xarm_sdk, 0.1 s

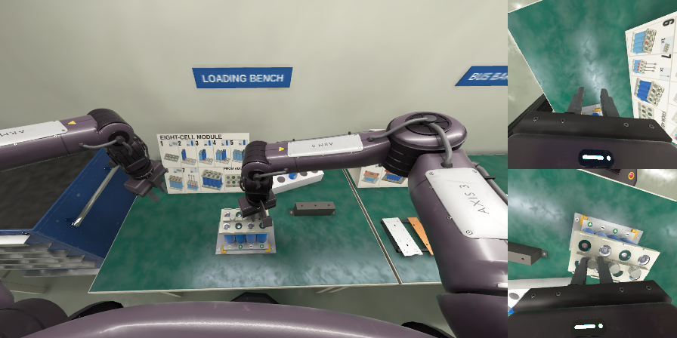R 404 10 178, 0 0 -100, -40 92 0, 19. L 447 358 226, 0 0 -100, 96 -27 0, 31. Base. Camera 135 7 738, 66 3 -75, 5 -100 0
right.set_servo_cartesian([403.9, 10.1, 177.7, -179.9, 0.0, -156.3])
right.set_gripper_position(148)
left.set_servo_cartesian([446.9, 357.8, 225.8, 180.0, 0.2, 74.2])
left.set_gripper_position(236)
base.move(0.0, 0.0, 0.0)

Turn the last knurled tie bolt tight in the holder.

right.set_servo_cartesian([404.2, 10.2, 180.0, -179.9, 0.0, -156.2])
right.set_gripper_position(233)
left.set_servo_cartesian([446.8, 357.6, 226.0, 180.0, 0.2, 74.2])
base.move(0.2, -0.1, 0.0)
